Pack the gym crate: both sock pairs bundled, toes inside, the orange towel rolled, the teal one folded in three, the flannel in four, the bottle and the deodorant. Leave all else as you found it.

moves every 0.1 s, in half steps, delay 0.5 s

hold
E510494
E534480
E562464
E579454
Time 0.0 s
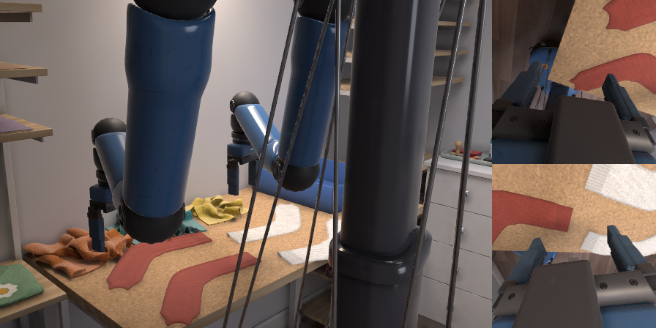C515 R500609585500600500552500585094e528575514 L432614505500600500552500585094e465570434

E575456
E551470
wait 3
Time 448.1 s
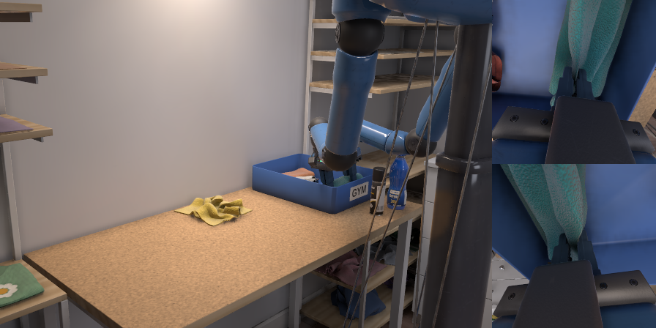C515 R602641715522597508429510570015e642587650 L577641689521597508571490430008e568588605

L493506506
hold
hold
R500500500 L500498500
hold
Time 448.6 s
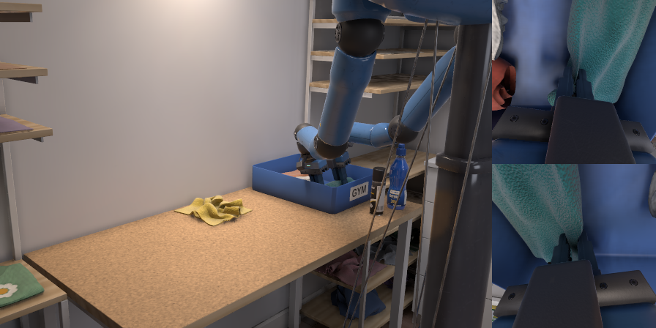C515 R596648722529596500430521569016e631578662 L570648696529596500569479431008e564582617

hold
hold
hold
L499500497
L497500497
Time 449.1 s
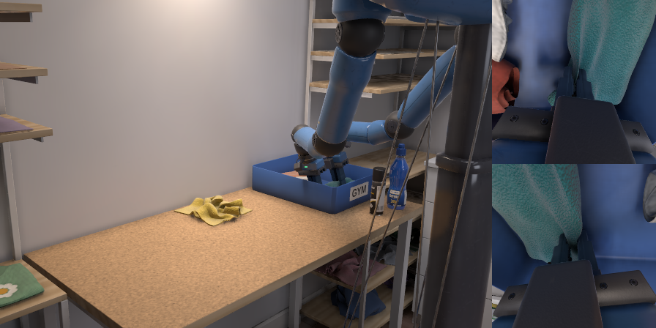C515 R595648722530595499430523568016e629577664 L570648696530595500569478431008e563581619

hold
hold
hold
R496502505499500497500 L495502502496498498500
R492502508 L490502507495498498500
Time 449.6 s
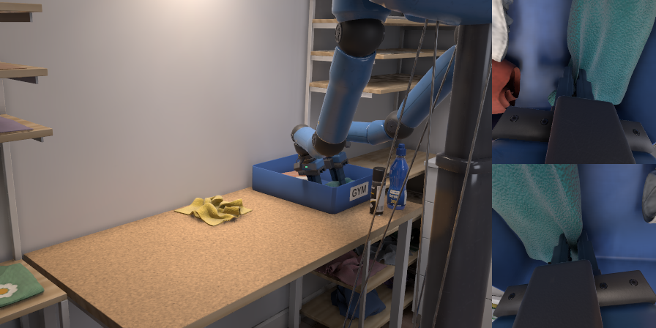C515 R595648723530595499431523568016e629577664 L569648696530595500569478431008e563581618

R487502510497500497500 L487502510495500496500
R487504510497500497500 L488504508497500497500
L493502506498500499500
R499500502
hold
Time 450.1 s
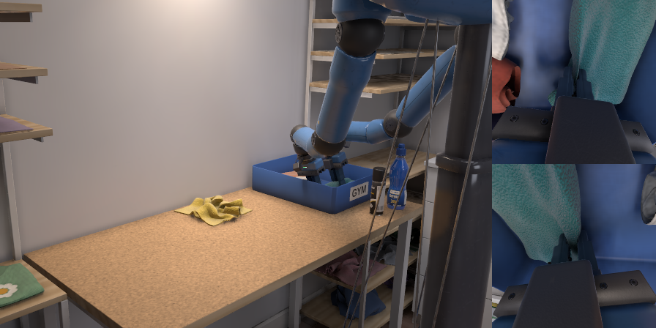C515 R594649723531595498431524568016e628576665 L569649697531595499570476432008e563580619

hold
L500500500
R499500502501500498507 L497500501500500500505
R498498504 L497500503
R496498505500498500511 L496498505502500501519
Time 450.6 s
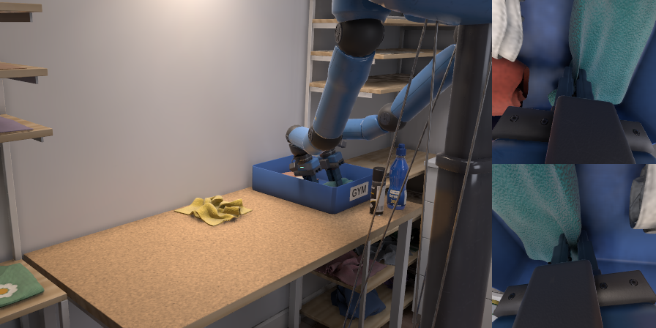C515 R592649725532595497431526568016e624571669 L567649698533594497569474433008e561577623

R495498506 L495496506
R496496505501500503514 L495496506502500501520
R496496505 L495496506
R496496505502500501500 L496496505502500501500
hold
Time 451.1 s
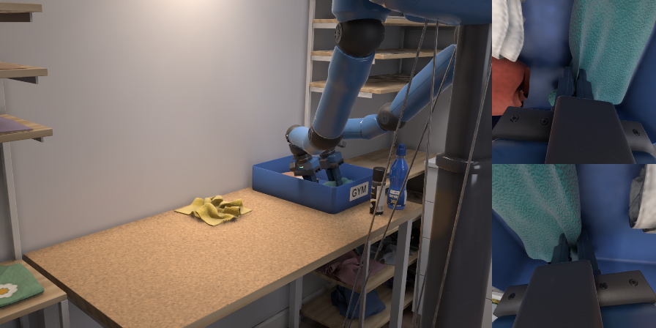C515 R592649725533594497431526568024e624571669 L566649699533594497569474433013e561577623

hold
hold
hold
hold
R497500497
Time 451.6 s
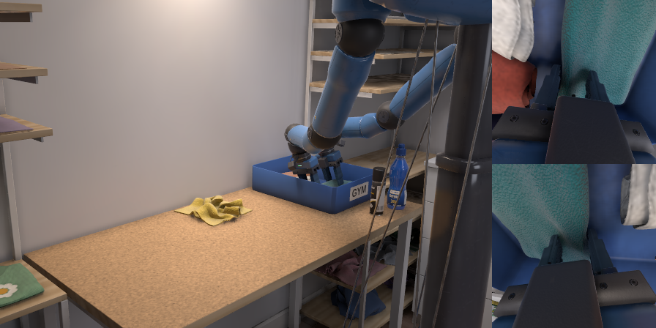C515 R591648727532595499430524568041e623570670 L565648700532595498569476432040e560577624

hold
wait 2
R495488506503500503503 L495488506503500503503
R490474513506500507508 L488474512506500507508
R487460514510502511500 L485460513510500511500
R487450514513502515500 L486450511515500515509
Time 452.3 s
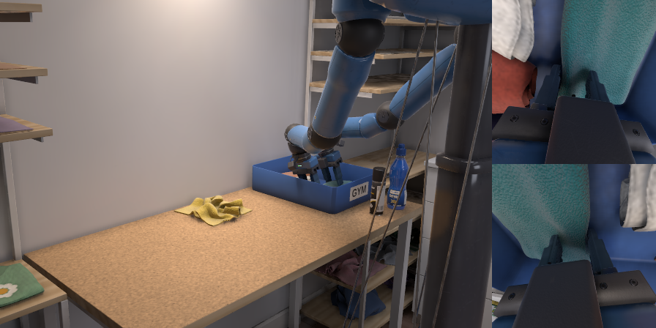C515 R590648726532595499430524568041e623570670 L565648700532595498569476432040e560577624

R491444509518500519500 L491444509517500521500
R493442506521500522500 L495442506518500523500
R497442503520500524500 L497442503520500524500
R499442502520500524500 L497442501522500525500
R499446497519500522500 L497446497519500522500
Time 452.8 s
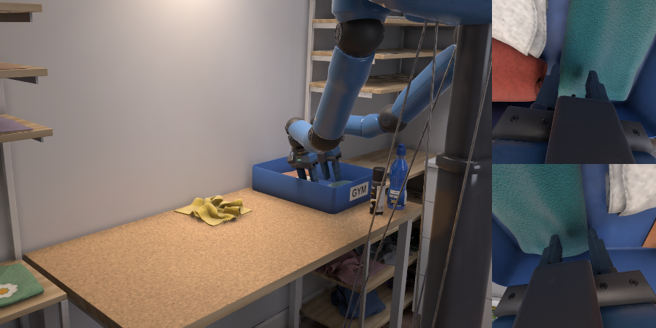C515 R588642729526597504430516569046e625572668 L562642703526597504571484431046e561578622

R499450493516500518500 L497450492516500518500
R499452487514500517500 L493454482514500517500
R498454479514500517500 L490454469514500517500
R498456471515500515500 L486456459514500517500
R499458467515500515500 L484460453513500515500
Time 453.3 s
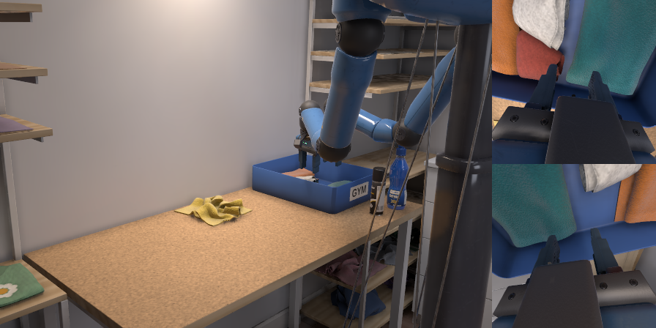C515 R587626730505597522429487570049e634582658 L561626704504597523571513431049e566584613

R500468471511500514500 L486468459510500511500
R498480479507500510500 L490478469509500510500
R498490490 L496490485
hold
hold
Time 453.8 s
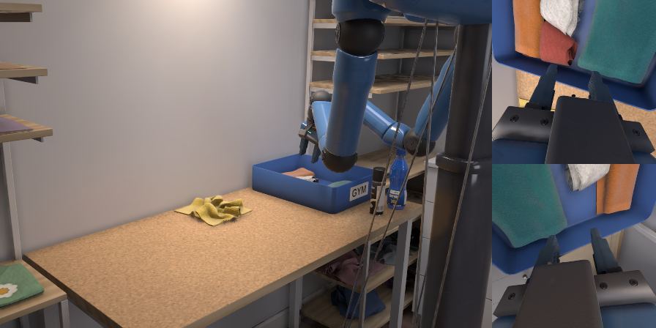C515 R586613725489593536433466566049e642588649 L558613696488593536567534434049e569589603

hold
hold
B500503502
B499511508
B497523517
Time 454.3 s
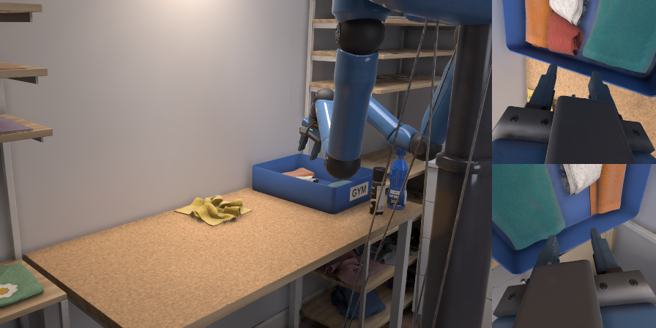C515 R586609721484590540435460564049e645590644 L556609690483590541565541436049e569591595

B495534526
R491496491503500499500 B494542532
R493496492 B494548536
B493551539
B492551540
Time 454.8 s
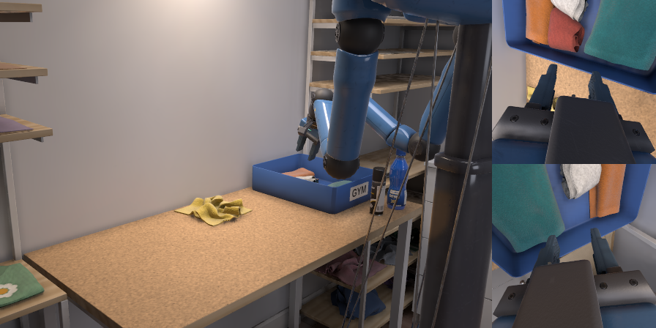C515 R582609719483590539434460564049e643590643 L553609688482590540566541437049e567591593

B493548538
L503498499 B494543534
B495535528
B496526520
B498515512
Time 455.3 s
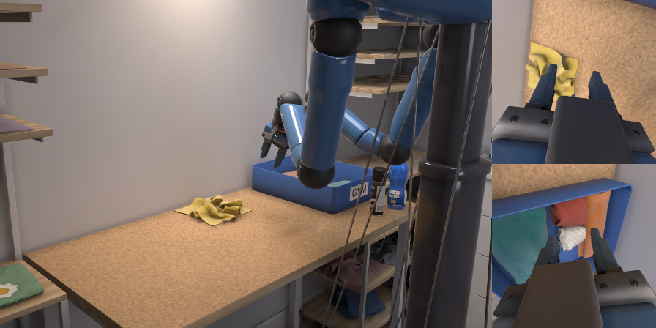C515 R543609695478590538426459554049e617590630 L518609661478590538574541446049e548591571

hold
hold
hold
hold
hold
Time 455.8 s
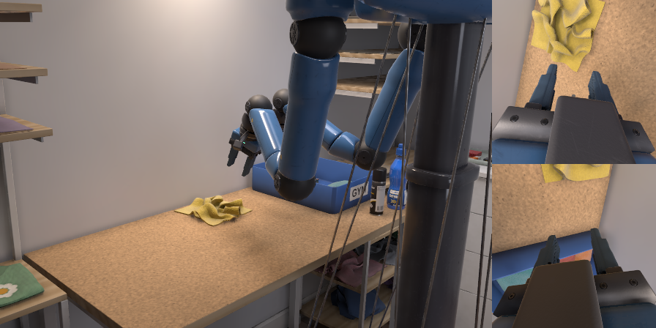C515 R516609673474590536421459546049e594590614 L494609636474590535579541455049e532591548

hold
hold
hold
hold
hold
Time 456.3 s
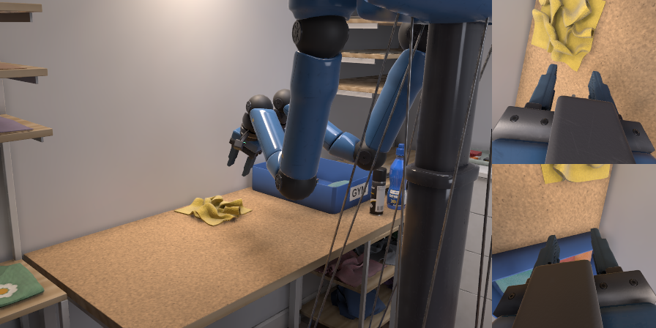C515 R516609674474590535421459546049e593590614 L495609637473590535579541455049e532591547

R498508496497500497500 L496508499497502497500
R495516491495502496500 L488518496494504498497
R492528488491504495500 L483530496491506495500
R490536487488504493497 L480536496488508493500
R492538488488504493500 L480538496488508493500
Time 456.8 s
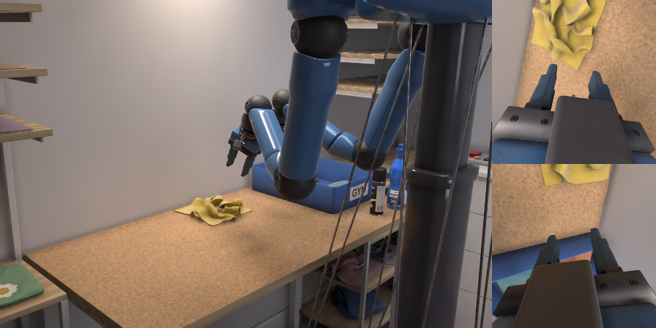C515 R516609673474590535421459545049e592590614 L495609636473590535579541455049e531591547

R490538490487506494500 L481540495487508494497
R492540488487506494500 L483540496487508494500
R491538485488504493496 L483538496487508494500
R492538488488504493500 L484538495488508493500
R492538488488504493500 L485538496488508493496
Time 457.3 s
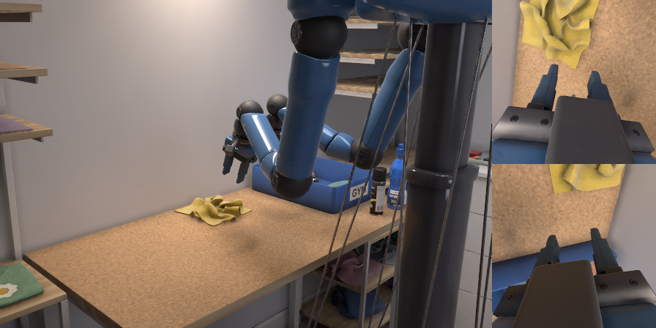C515 R514616670479594529420467550049e591589614 L491616635479594529578533448046e530591548

R492540488486504492500 L484538497487508494500
R492540488487506494496 L487540497487508494500
R493540489487506494500 L488538498488508493500
R493540489488504493500 L490538497488508493500
R492540491491502495500 L490536500491506495500
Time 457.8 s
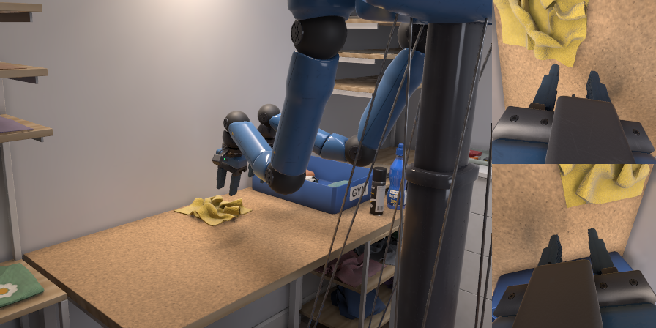C515 R512627667486597518421479557042e587588616 L486628634487598518576521438039e526589552

R492542491494502498500 L490538500494504498497
R491542492 L490538500
R489544494 L490540500
R491542495 L492536501
R490536500 L492532504
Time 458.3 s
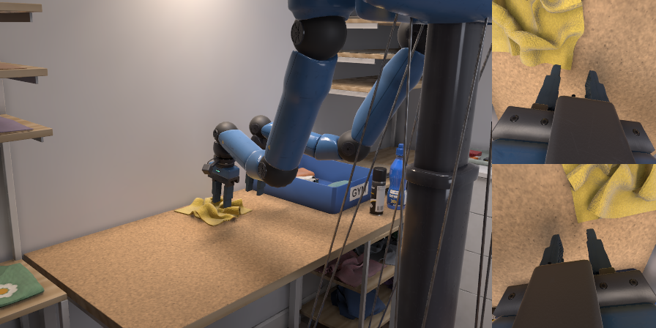C515 R509639664494600506423491563038e582585619 L482639634494600507572509431039e522586558

R483526512500500500500 L490528510
R478516521 L487524513
R482512519 L490520510
R490512512 L494516508
R496506505
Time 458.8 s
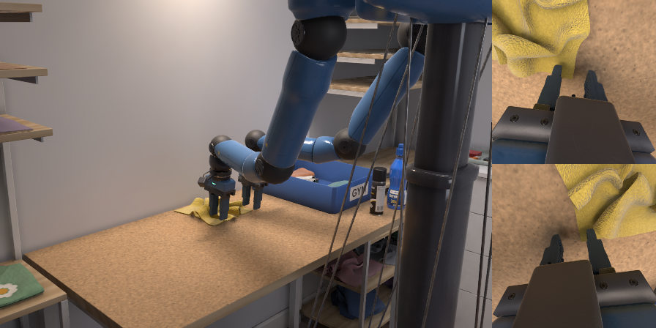C515 R507651663495600505423493563038e579584620 L480649634495600505571507430036e520585560

L500502500
hold
R500504500
R500504500500500500496 L500502500498500499497
R500504500 L499502502
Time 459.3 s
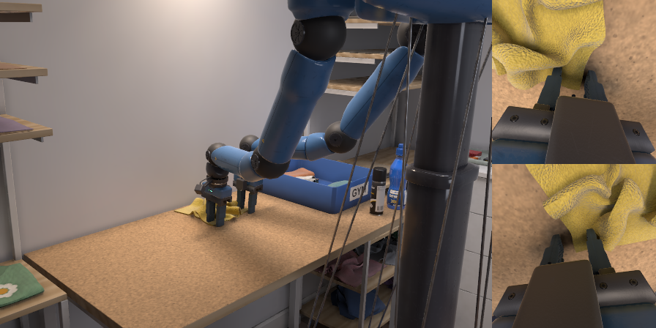C515 R502655666494600504423493563037e573579624 L477655636495600505571507430036e517582564

R496504502500500500492 L497502503500500500493
L495502503500500503500
R496502502502500501496 L495502503500500503489
R495502503 L497502503502500501500
R495504503503500503495 L497502503503500503492
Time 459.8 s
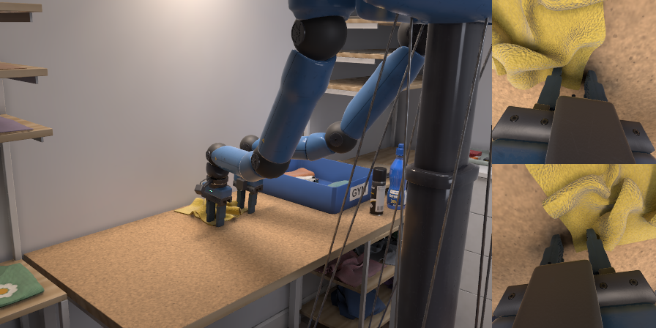C515 R502655666494600505423492563037e573579624 L477655636495600505571507430036e517582564

R493504505503500503500 L496502505505500504500
R495502503503500503493 L495502503505500504494
R493504505503500505500 L495502503502500504500
R495504503503500505495 L493502505502498504494
R496504505503500503500 L495502506505498504500
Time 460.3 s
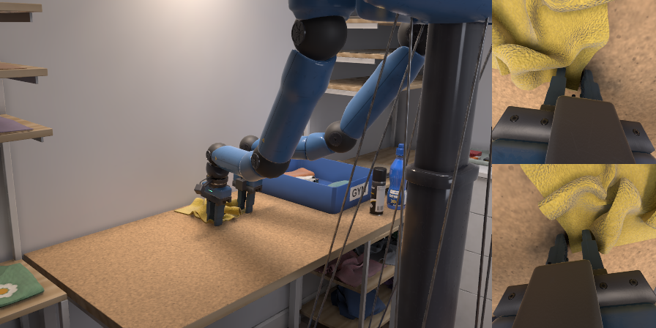C515 R501655667493600506423490563020e573579624 L477655637493600506571509430020e517582564

R495504503503500503495 L495504503503500503494
R495504503503500503495 L495504503503500503494
hold
hold
hold
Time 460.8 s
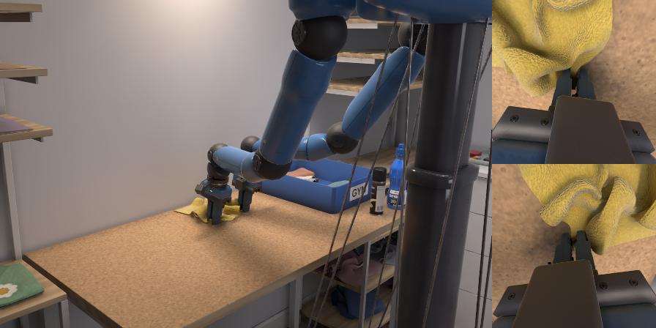C515 R500655668489599509424486563011e574580623 L476655638490599509571514431012e518583563

R497508500499500502490
hold
hold
hold
R503498493500502500500 L500492497500496503500
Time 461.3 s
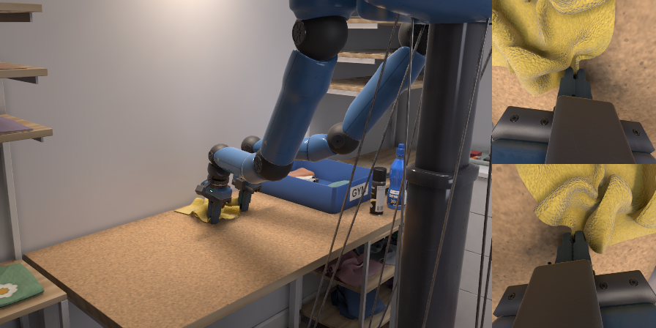C515 R500655669488599511424484563006e574580623 L475655639488599512571517431005e519583562

R509482489500502503500 L499476494502492504500
R514466488503502505500 L501460493505492504500
R518450491505504507500 L503448490505496507500
R516442493507504508500 L503442487507500508500
R515440494507504508500 L503440487507502508500
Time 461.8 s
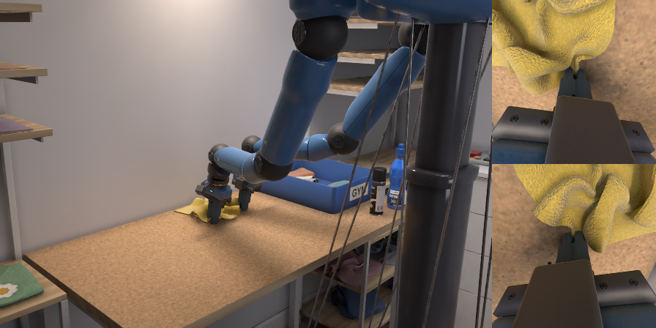C515 R500654669487598511424483563004e574580623 L475654639488599512571517432005e519583562

R515442497507502508500 L500442487505502507500
R514444498508502506500 L499444489505502507500
R513444497508504506500 L500446487507502508500
R512444494507504508500 L503444487508502509500
R516444493508504509500 L504444485508504509500
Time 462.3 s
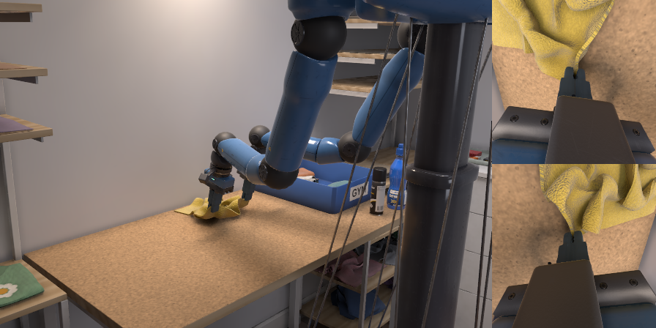C515 R503642667481597516427476564003e582586618 L476642636482597516572524435005e522587556

R520446491508504509500 L504446485508504509500
R520446491510502510500 L505446484508504509500
R519446489510502510500 L507446485510502510500
R517446488510504510500 L507446485510502510500
R520446488508504509500 L508446483508504509500
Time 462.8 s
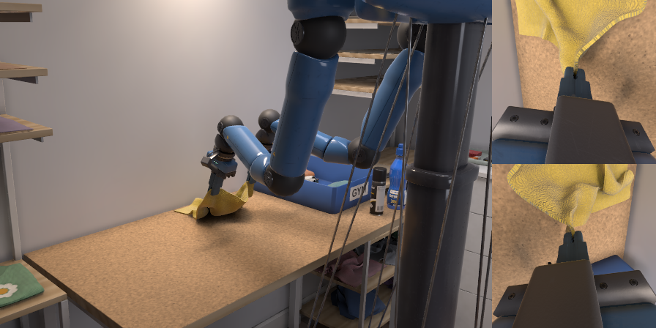C515 R507627666475594523431466564003e589589614 L476626632475594523569534436004e525590550

R518446487509504508500 L508446483508504509500
R518446487509502508500 L507446485509502508500
R517444488508502509500 L508446483508502506500
R517446488507502508500 L510446485507502508500
R516446487508502506500 L510444485507500508500
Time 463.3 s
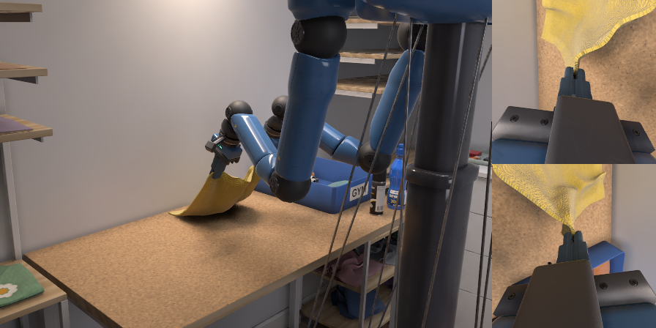C515 R512612663467589532437454563003e596591610 L478611628467589531563545437004e529591545

R516446487508502506500 L510444485508500506500
R516444487508500506500 L513446484508502506500
R516446487506500505500 L513448484505502507500
R513456490505502507500 L510456488503500505500
R508470493 L506468492505500504500
